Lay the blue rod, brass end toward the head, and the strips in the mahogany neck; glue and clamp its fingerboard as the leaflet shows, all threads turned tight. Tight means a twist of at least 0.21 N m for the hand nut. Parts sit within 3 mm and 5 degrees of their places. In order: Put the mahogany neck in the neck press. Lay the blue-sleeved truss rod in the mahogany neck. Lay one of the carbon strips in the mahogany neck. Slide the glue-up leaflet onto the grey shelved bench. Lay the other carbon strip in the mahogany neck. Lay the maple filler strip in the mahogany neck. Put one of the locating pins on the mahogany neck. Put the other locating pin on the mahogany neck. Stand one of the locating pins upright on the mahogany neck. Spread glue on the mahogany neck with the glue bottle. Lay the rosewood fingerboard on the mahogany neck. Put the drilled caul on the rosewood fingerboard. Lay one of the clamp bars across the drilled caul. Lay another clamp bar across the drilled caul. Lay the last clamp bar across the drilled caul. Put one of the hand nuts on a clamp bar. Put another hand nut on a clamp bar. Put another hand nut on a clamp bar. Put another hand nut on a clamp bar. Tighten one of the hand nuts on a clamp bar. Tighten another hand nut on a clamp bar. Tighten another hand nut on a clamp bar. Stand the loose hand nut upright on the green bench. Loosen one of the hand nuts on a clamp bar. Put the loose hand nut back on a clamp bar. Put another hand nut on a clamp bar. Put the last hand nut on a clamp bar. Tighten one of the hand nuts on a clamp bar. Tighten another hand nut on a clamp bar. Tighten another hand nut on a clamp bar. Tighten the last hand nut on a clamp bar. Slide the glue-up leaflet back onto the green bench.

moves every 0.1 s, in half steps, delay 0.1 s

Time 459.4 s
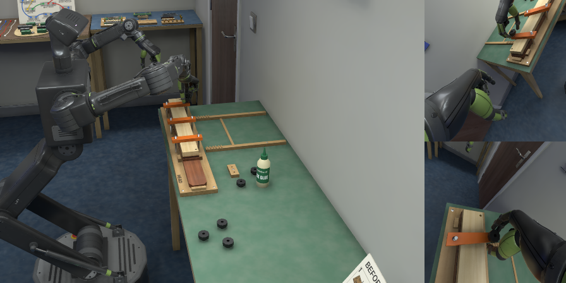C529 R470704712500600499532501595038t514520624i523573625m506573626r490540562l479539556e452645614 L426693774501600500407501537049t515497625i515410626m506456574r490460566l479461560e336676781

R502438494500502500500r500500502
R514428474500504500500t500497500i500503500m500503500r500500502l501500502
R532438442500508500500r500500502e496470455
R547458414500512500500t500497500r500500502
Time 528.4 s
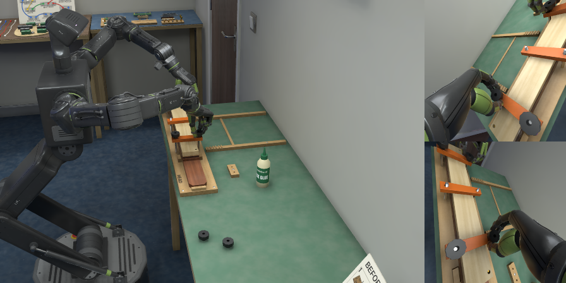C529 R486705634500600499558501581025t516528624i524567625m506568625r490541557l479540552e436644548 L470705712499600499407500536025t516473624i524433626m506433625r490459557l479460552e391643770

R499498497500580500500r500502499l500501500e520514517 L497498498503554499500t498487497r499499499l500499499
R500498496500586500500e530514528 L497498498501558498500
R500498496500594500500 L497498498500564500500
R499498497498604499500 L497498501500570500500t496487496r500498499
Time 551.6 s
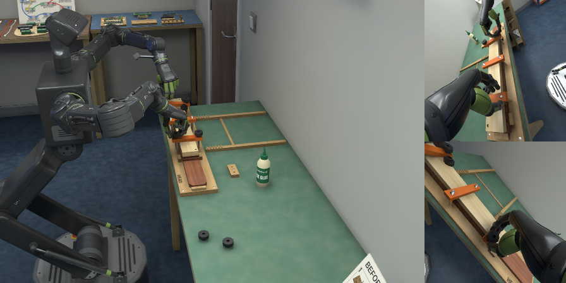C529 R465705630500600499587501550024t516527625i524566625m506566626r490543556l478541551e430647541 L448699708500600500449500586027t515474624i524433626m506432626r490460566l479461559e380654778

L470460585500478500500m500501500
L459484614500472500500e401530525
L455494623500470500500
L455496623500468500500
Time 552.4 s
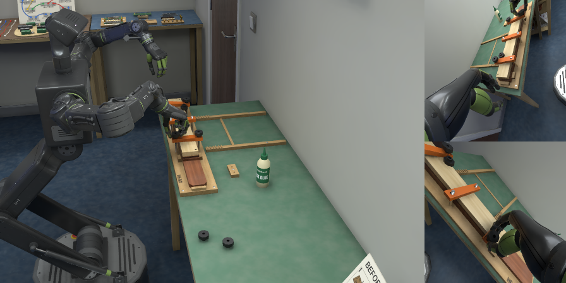C529 R465705630500600499587501550024t516527625i524566625m506566626r490543556l478541551e430647541 L433689751501600499420501560026t515474624i524433626m506433626r490460566l479461559e347667783

L466500599502470501500
L475504569502478501500
Rt503513497 L486514536
L495516511502496501500
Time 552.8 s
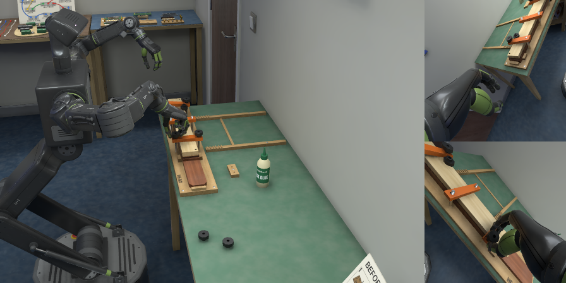C529 R465705630500600499587501550024t516527625i524566625m506566626r490543556l478541551e430647541 L426690772501600499409501541026t515474624i524433626m506433626r490460566l479461559e337672781

L499508502
hold
hold
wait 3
L500498496
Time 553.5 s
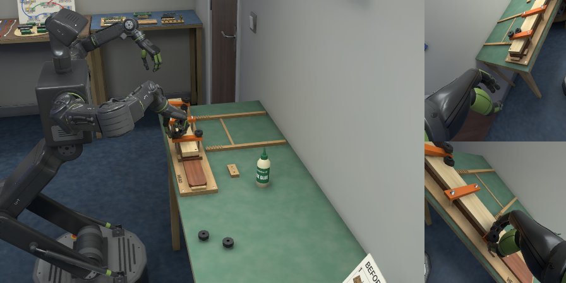C529 R465705630500600499587501550024t516527625i524566625m506566626r490543556l478541551e430647541 L425693774500600499408500540026t515474624i524433626m506433626r490460566l479461559e336673781

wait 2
L499496497
hold
R499498497500508500500
R499498497500542500500
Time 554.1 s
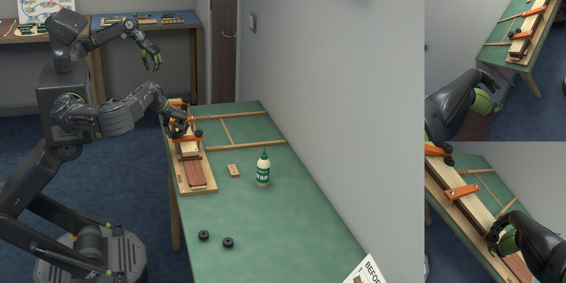C529 R465705630500600499587501550024t516527625i524566625m506566626r490543556l478541551e430647541 L425692774500600499408500540026t515474624i524433626m506433626r490460566l479461559e336673781

R499498497500580500500
R499498497500600500500
R499498497500604500500
R499498497498606499500
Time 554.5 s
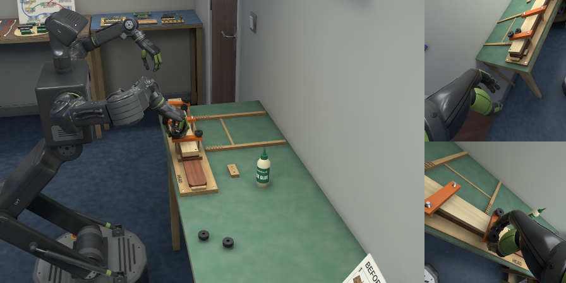C529 R465705630499600499600501503024t516527625i524566625m506566626r490543556l478541551e438642552 L425692774500600499408500540026t515474624i524433626m506433626r490460566l479461559e336673781

R499498497498608499500e540470606 L499498497
R499500497500608500500e521458601
R500498496500606500500t503510497i499494498m500495498e505450593
R499498494500606500500t501504499i500498499m500498499e493450586
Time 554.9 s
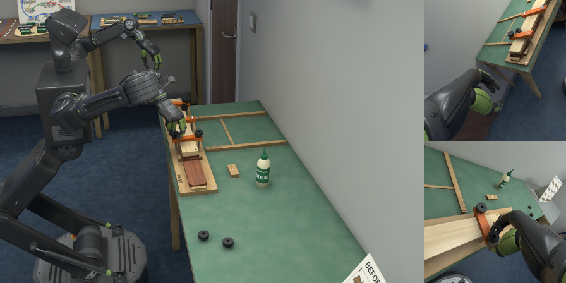C529 R464705630500600499572500431024t515527625i524566625m506566626r490543556l478541551e446634574 L426693774500600499408500540026t515474624i524433626m506433626r490460566l479461559e336673781

R499498494500602500500t500499500i500501500m500501500e495470568
R499496497500568500500t502498500i500504500m500504500
Rt503496500i500506500m500506500
Rt502496499i500506500m500507500r500499502l500499503
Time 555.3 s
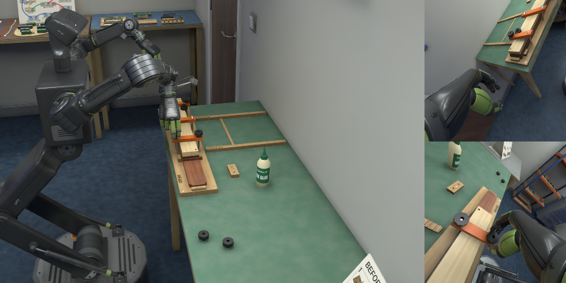C529 R464704629500600499513499401029t514523625i524567625m506567625r490543556l478541551e445628587 L425693774500600499408500540026t515474624i524433626m506433626r490460566l479461559e336673781

R499500497r500498506
Rt500499500m500502500r500499504
R498498499500486500500l501498503
R498500499500442500500r500498504l501498503
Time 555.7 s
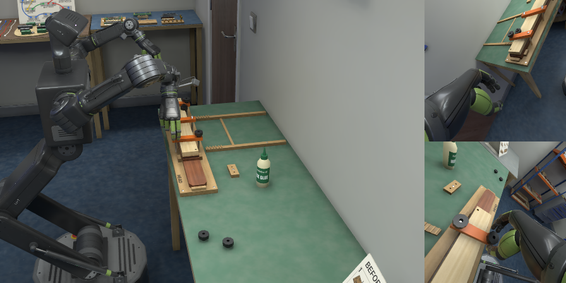C529 R464705629500600499512499401038t515520624i524573625m506573625r490541560l478540554e445628588 L426693774500600499408500540026t515474624i524433626m506433626r490460566l479461559e336673781

R498500499502400501500t500501500l501499503
R499498497503384499500e479492432
R499496497501382498500r500500502l500500502 Le501506498
R499498497500382500500
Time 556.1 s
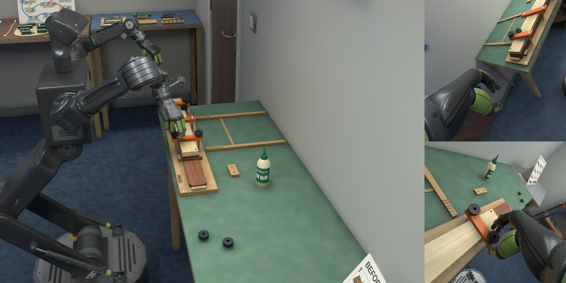C529 R465705629499600499567500426038t515520624i524573625m506573625r490539564l479539558e443627578 L426693774500600499408500540026t515474624i524433626m506433626r490460566l479461559e336673781

R498500499500384500500r500501501e464532388
R498498499501388498500r500501501
R499498497501394498500
R499500497502402501500e454552412
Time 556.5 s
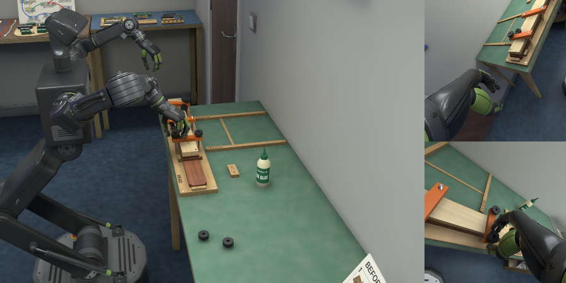C529 R465705630500600498600500503038t516521624i524573625m506573625r490540566l479539559e435633555 L425692774500600499408500540026t515474624i524433626m506433626r490460566l479461559e336673781

R499500497502410501500
R501498498502416501500
R501498498502422501500
R501498498503424499500e493544477
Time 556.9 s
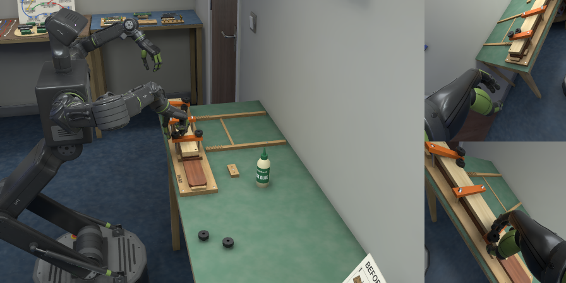C529 R464705629500600498575502566038t516521624i524573625m506573625r490540566l479539559e427643540 L425692774500600499408500540026t515474624i524433626m506433626r490460566l479461559e336673781

R501498498503424499500e509560486
R502500497500420500500e523566498
R502500497500416500500
R501500498500410500500
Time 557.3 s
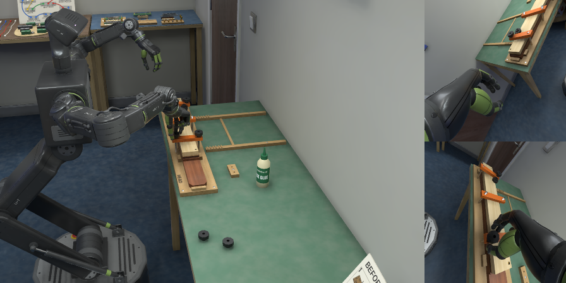C529 R464705630500600499526501596038t516521624i524573625m506573625r490540566l479539559e429654537 L425692774500600499408500540026t515474624i524433626m506433626r490460566l479461559e336673781

R498500499500400500500
R497500501500390500500
R500498500500386500500e563510576
R500498500500382500500
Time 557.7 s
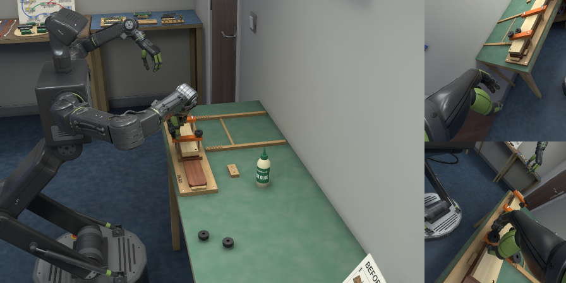C529 R464705630500600499455501589038t516521624i524573625m506573625r490540566l479539559e439659546 L425693774500600499408500540026t515474624i524433626m506433626r490460566l479461559e336673781

R498500499500380500500e556496592
R497500498498382499500t499505500i500493500m500495500
R498498496497382498500i500491500e538486590
R499498497497396498500i500496500m500495500
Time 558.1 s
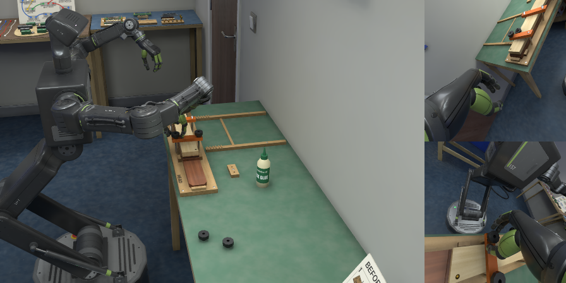C529 R464705630500600501403500522035t515522624i524572625m506572625r490540566l479539559e450659565 L426693774500600499408500540026t515474624i524433626m506433626r490460566l479461559e336673781

R500498496498440499500t500499500i500496500m500495500e514488545
R500498496498494499500t500502500i500499500m500499500
R499498494498556499500t501507498i499497499m500499499r500500498l500501499
R500500496498600499500t501512497i499495498m500497498r500500497l501500497e475502435
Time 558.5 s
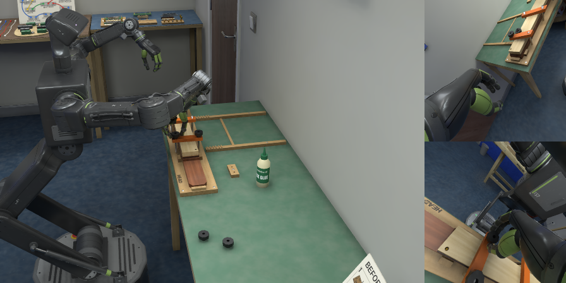C529 R464704630499600500403499478028t515523624i524566625m506567626r490540566l479539559e453658574 L426693774500600499408500540026t515474624i524433626m506433626r490460566l479461559e336673781

R500500496498616499500t501513497i499494499m500495498r500500497l501501497
R498498499498618499500t503512497r500500497e454496412
R498498499501620498500t504512498i499493499m500492498r500500497l501501498
R501498498501620498500t506511498r500500497l500500498e436496410
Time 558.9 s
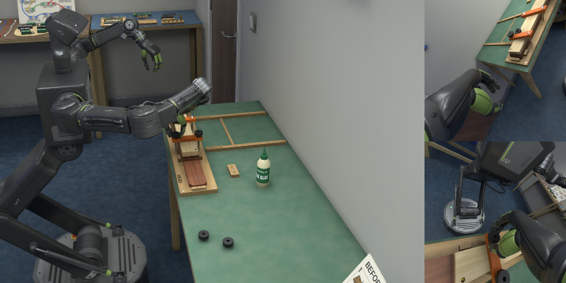C529 R464705630500600499416501554024t512527623i524565625m506567625r490540563l479540556e447658558 L426692774500600499408500540026t515474624i524433626m506433626r490460566l479461559e336673781

R499498497501618498500i498493498r500500497l500500498
R500498496501612498500e436484433
R500498496503600499500r500501497l500501498
R499498497502588497500
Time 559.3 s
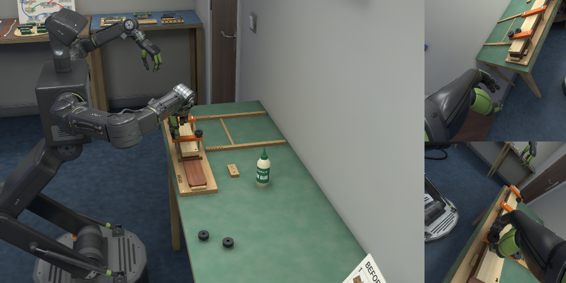C529 R464705630499600498485502599024t514527624i524566626m506567625r490540559l479540554e434656542 L425693774500600499408500540026t515474624i524433626m506433626r490460566l479461559e336673781

R499498497501582498500
R499498497501580498500r499501499l500501499e481474493
R499498497501580498500
R499498497500582500500e509484513
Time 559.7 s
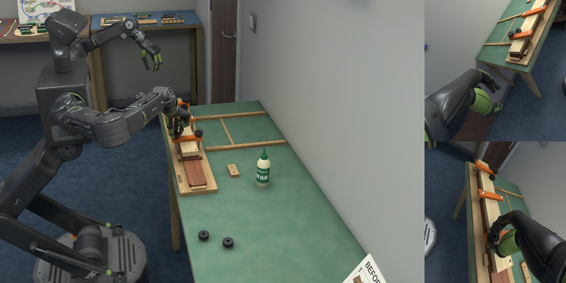C529 R464705630499600499547501588024t514527624i524566626m506566625r490541557l478541552e427652537 L425693774500600499408500540026t515474624i524433626m506433626r490460566l479461559e336673781

R499500497500586500500r500501499
R500500496500590500500
R500498496500598500500
R499500497500606500500
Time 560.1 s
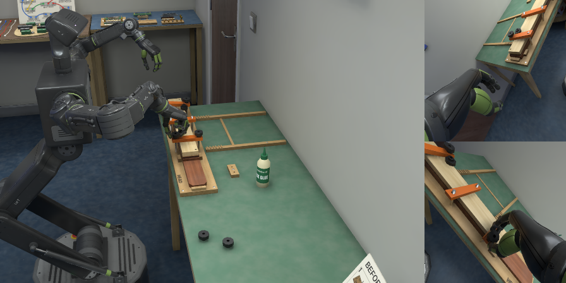C529 R465705630500600499590501544024t515527624i524566626m506566625r490542556l478542551e432648542 L425693774500600499408500540026t515474624i524433626m506433626r490460566l479461559e336673781

R499500497500612500500e559454608
R500498496500618500500
R500498496498620499500e541462616
R499500497497618501500e519448612
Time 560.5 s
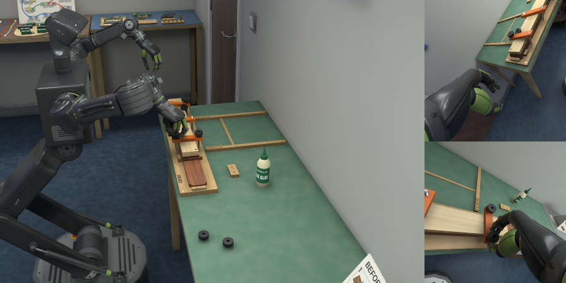C529 R465705630500600500593500464024t515526624i524566625m506565625r490543556l478542551e443639563 L425693774500600499408500540026t515474624i524433626m506433626r490460566l479461559e336673781

R498500496497618501500t502506499i499496499m500498499e500438604
R499498494500620500500t501500500i500501500m500501500e497454588
R499498494501592498500t501498500i500503500m500502500e496474559
R499498497501546498500t501497500i500505500m500504500
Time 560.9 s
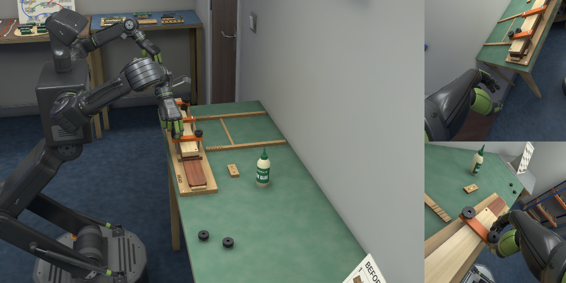C529 R464705629500600499531499405026t514525624i524566625m506566625r490543556l478542551e445628585 L426693774500600499408500540026t515474624i524433626m506433626r490460566l479461559e336673781

R499498497500512500500t502496500i500506500m500506500r500499502l500499501
Rr500499504l500498504
Rt500498500l500499503
R500500500500472500500t499500500r500499506l501499506
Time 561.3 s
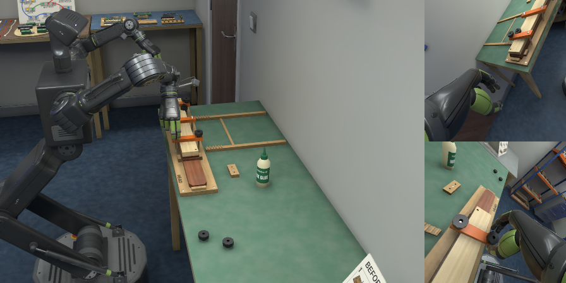C529 R464705629500600499511499401037t516520624i524572625m506572625r490542558l478540553e445627588 L426693774500600499408500540026t515474624i524433626m506433626r490460566l479461559e336673781

R500500500502426501500r500499505
R499498497502394501500t500501500r500499505l501499504e482490446
R498498496501382498500r500500502
R498498496501382498500r500500501
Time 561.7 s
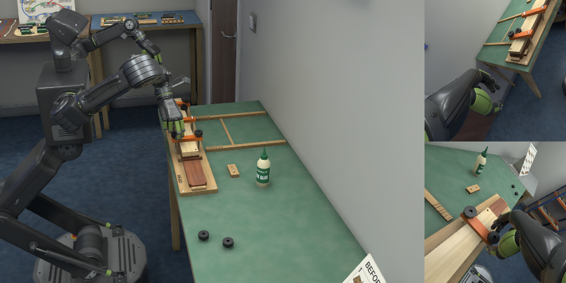C529 R465705629499600499555500416037t515520624i524573625m506572625r490540565l479539559e443626582 L426693774500600499408500540026t515474624i524433626m506433626r490460566l479461559e336673781

R498498499500382500500e467520394
R498498499500384500500
R498498499500390500500e456546387
R499498497501396498500
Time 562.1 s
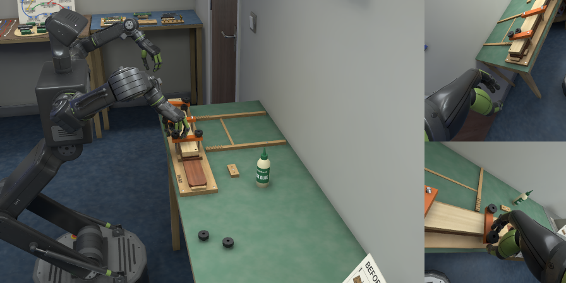C529 R465705629500600498599500489037t515521624i524573625m506572625r490540566l479539559e436631560 L425693774500600499408500540026t515474624i524433626m506433626r490460566l479461559e336673781

R499498497503406499500e455550417
R499500497502416501500
R500498500502420501500
R503500499502424501500
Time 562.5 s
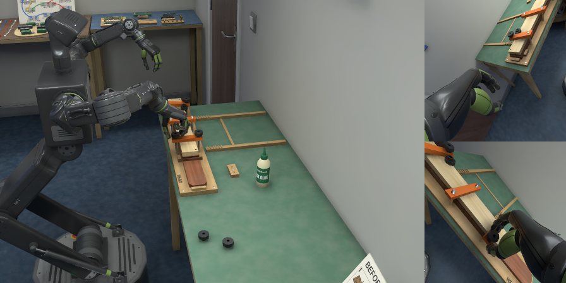C529 R464705629500600498582501557037t515521624i524573625m506572625r490540566l479539559e428640542 L425692774500600499408501540026t515474624i524433626m506433626r490460566l479461559e336673781

R503498499502426501500e500546481
R501500498500426500500e513562487
R500500496500422500500e523566498
R500500496500416500500
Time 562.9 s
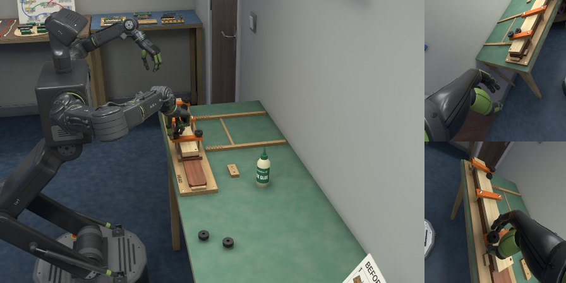C529 R464705630500600499539501592037t515521624i524573625m506572625r490540566l479539559e428650538 L425692774500600499408500540026t515474624i524433626m506433626r490460566l479461559e336673781

R501500498500410500500
R500498500500400500500
R497498501502390501500
R498500499502384501500e564506578
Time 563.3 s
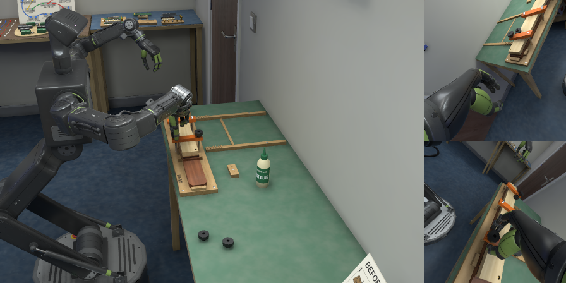C529 R464705630500600499473501596037t515521624i524573625m506572625r490540566l479539559e436658543 L425692774500600499408500540026t515474624i524433626m506433626r490460566l479461559e336673781

R498500499500382500500
R498498499498380499500e556500592
R498498499498380499500t500505500i500495500m500495500e547496594
R499500497498382499500e535488586
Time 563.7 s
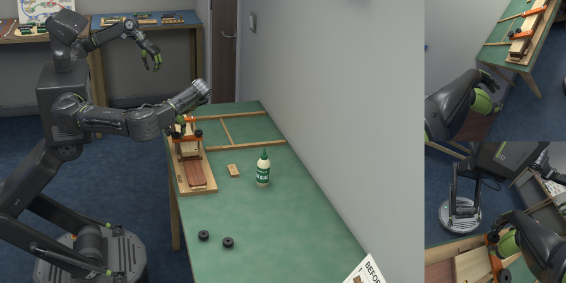C529 R464705630500600500409500541037t515521624i524573625m506573625r490540566l479539559e448659561 L426693774500600499408500540026t515474624i524433626m506433626r490460566l479461559e336673781

R499500497498400499500t500505500i500495500e522474570
R499496497498446499500t500499500i500495500m500495500
R499498494497502498500t500503499i499499500m500499500
R499500494498560496500t500509498i499497499m500498499r500500499l500500499e487496464
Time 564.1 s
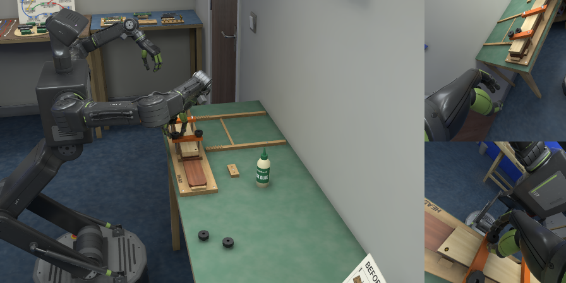C529 R464705630499600501403499475028t516524625i524567626m506567625r490540566l479539559e453656574 L426693774500600499408500540026t515474624i524433626m506433626r490460566l479461559e336673781

R500500496499600497500t501515497i499496498m500496498r500500497l500500497
R500498496500616500500i499495498l501500497
R499498497500620500500t504514497i499493498m499493498r500500497
R499498497501622498500r500500497l501501497e443500407
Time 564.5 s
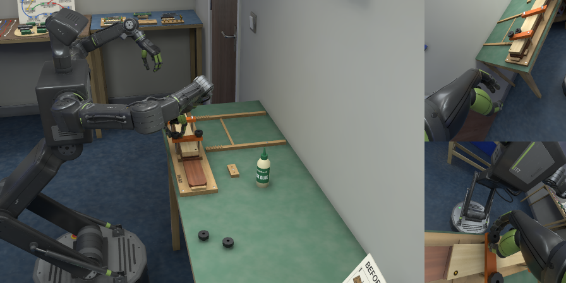C529 R464705630500600499407500536025t512527624i524566625m507567625r490540563l479539557e449657562 L426693774500600499408500540026t515474624i524433626m506433626r490460566l479461559e336673781

R499498497501620498500t506512497
R499498497501618498500r500500497l500500498e435492423
R499498497501612498500t506512497r500501497l500500498
R499498497503598499500e448480455
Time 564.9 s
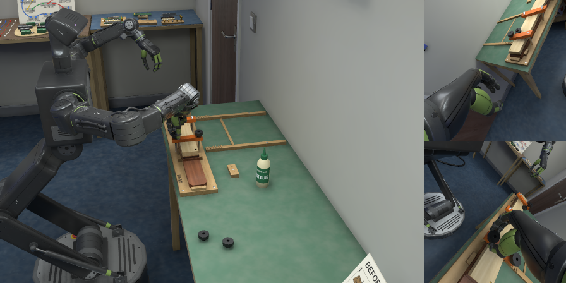C529 R464705630500600498468502595024t513527624i524566625m506567625r490540560l479540554e437656544 L425693774500600499408500540026t515474624i524433626m506433626r490460566l479461559e336673781

R501498498503588499500
R501498498501584498500i498492498r500501498l500501499
R499498497501580498500
R499498497501576498500
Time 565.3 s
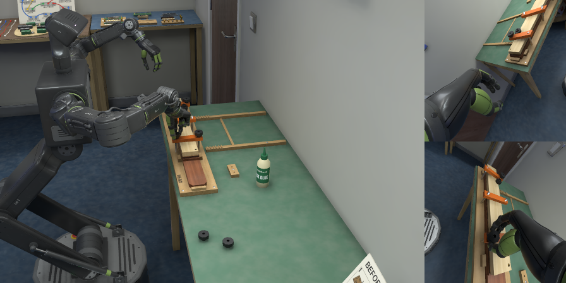C529 R464705630499600499535502594024t514527624i524566625m506566625r490541558l479540552e428652537 L425693774500600499408500540026t515474624i524433626m506433626r490460566l479461559e336673781

R499498497500578500500t505512497r499501499l500501499
R499498497500586500500e525482528
R502498497500590500500
R502498497500598500500
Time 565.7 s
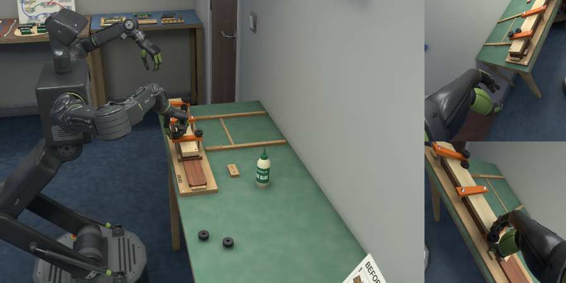C529 R464705630500600498581501558024t515527624i524567625m506566625r490542556l478541551e430648540 L425693774500600499408500540026t515474624i524433626m506433626r490460566l479461559e336673781

R499498497500608500500e557450590
R499498497501614498500
R500498496500618500500e551458615
R500498496500618500500e540464613
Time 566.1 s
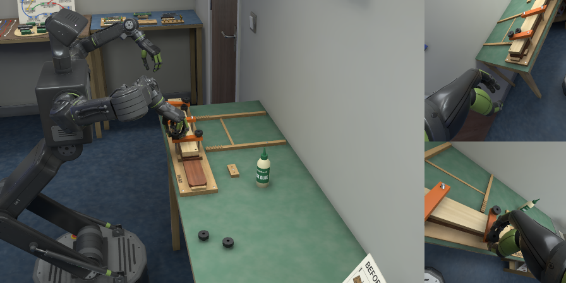C529 R464705630500600499599500485024t515527624i524567625m506566625r490542556l478542551e440640558 L425693774500600499408500540026t515474624i524433626m506433626r490460566l479461559e336673781

R499498497497618501500e522456611
R501500498499620502500t504507499i499496499m500498499e504446606
R501498498500620500500t503500500i500501500m500502501e495454591
R501498498500594500500t503498500i500503500m500504501e493468564
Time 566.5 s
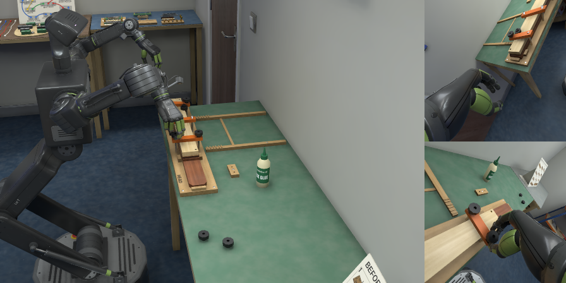C529 R464705629500600499552499415024t511526624i524566625m506564624r490542556l478542551e445630581 L425693774500600499408500540026t515474624i524433626m506433626r490460566l479461559e336673781

R501498498500548500500t504497500i500505500m500506500
Rt502496500i500505500m500505500
Ri500503500
R499500497
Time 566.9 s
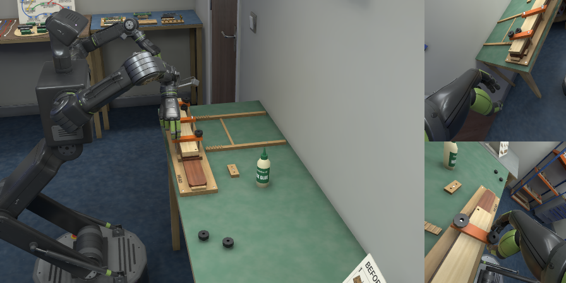C529 R464705629500600499512498401033t515522624i524571625m506570625r490542556l478542551e444626589 L426693774500600499408500540026t515474624i524433626m506433626r490460566l479461559e336673781

Rm500502500r500498503l500499503
Ri500501500r500498506
Rr500498506l501497504
R499500497r500500503l501499504
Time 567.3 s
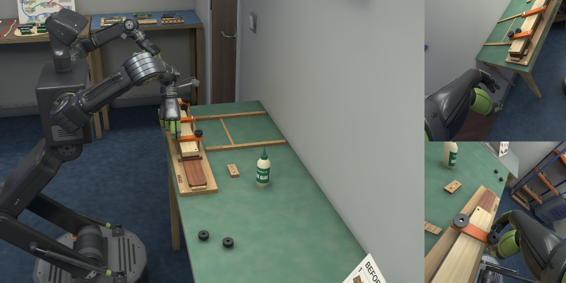C529 R465705629500600499512499401037t515520624i524572625m506572625r490541559l478541553e444626589 L426693774500600499408500540026t515474624i524433626m506433626r490460566l479461559e336673781

Rr500500502
Rt500501500m501500500r500500502l500501503
Rr500500502l500500502
R498498499500494500500r500500502
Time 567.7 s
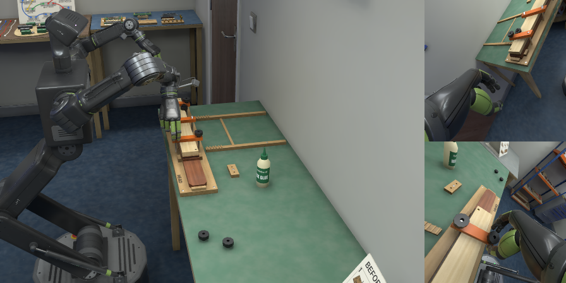C529 R465705629500600499512499401037t515520624i524573625m506572625r490540563l478540557e444627589 L426693774500600499408500540026t515474624i524433626m506433626r490460566l479461559e336673781

R498498499500454500500r500500502l501500501
R499498497502410501500l501500501e485486460
R499498497502390501500
R498498496501386498500
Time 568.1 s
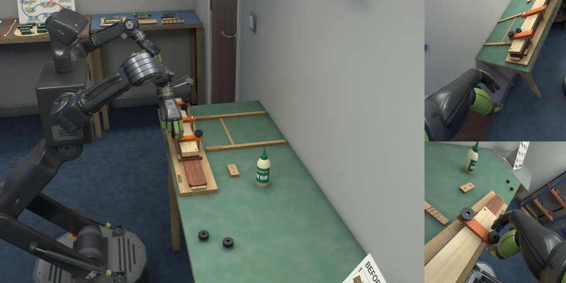C529 R465705629500600499544499410036t515521624i524573625m507572625r490540566l479539559e443625585 L426693774500600499408500540026t515474624i524433626m506433626r490460566l479461559e336673781

R499498497501386498500e472510406
R498498499500386500500
R498498499500386500500e459538384
R498500499500388500500
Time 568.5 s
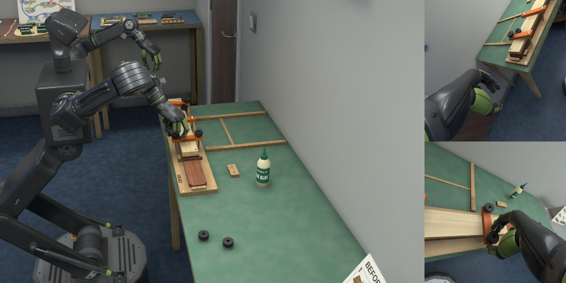C529 R465705629500600499597500474036t515521624i524573625m507572625r490540566l479539560e438628565 L425693774500600499408500540026t515474624i524433626m506433626r490460566l479461559e336673781

R499498497501398498500
R499498497503410499500e459548427
R501500498502416501500
R503498499502422501500
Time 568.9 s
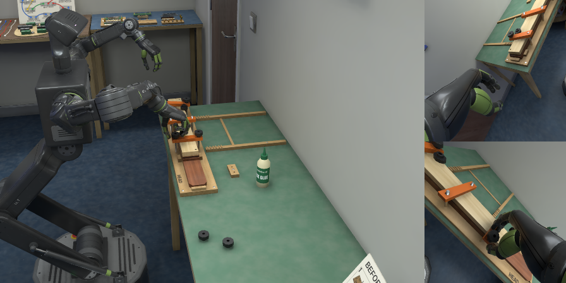C529 R464705629500600498587501549036t515521624i524573625m507572625r490540566l479539560e429638544 L425692774500600499408500540026t515474624i524433626m506433626r490460566l479461559e336673781

R503498499502426501500e493550470
R502498497502426501500e507566478
R500502496500424500500e516570489
R502500497500422500500e525564502
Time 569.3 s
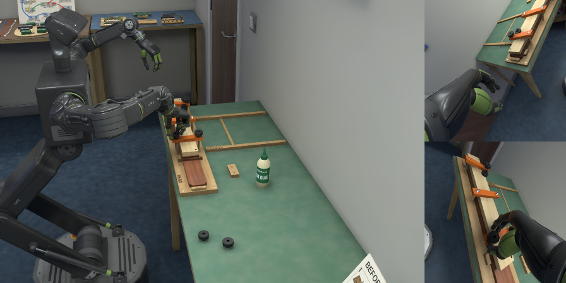C529 R465705630500600499547501588036t515521624i524573625m507572625r490540566l479539560e427649538 L425692774500600499408501540026t515474624i524433626m506433626r490460566l479461559e336673781

R501500498500416500500e538562519
R498500499500404500500
R498500499500394500500
R500498500500388500500
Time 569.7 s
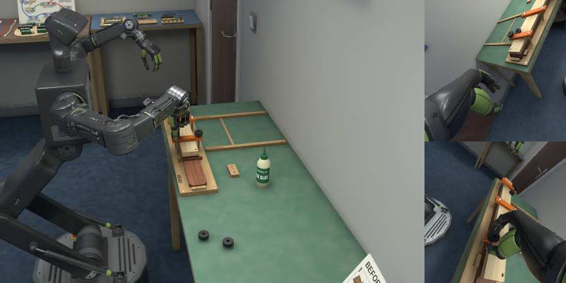C529 R464706630500600499485501599036t515521624i524573625m507572625r490540566l479539560e434661541 L425692774500600499408500540026t515474624i524433626m506433626r490460566l479461559e336673781

R500498500500386500500t500505500i500493500m500495500
R498500499500386500500i500491500e557500586
R498500499500400500500i500496500m500495500
R498498499498442499500t500504500i500501500m500495500
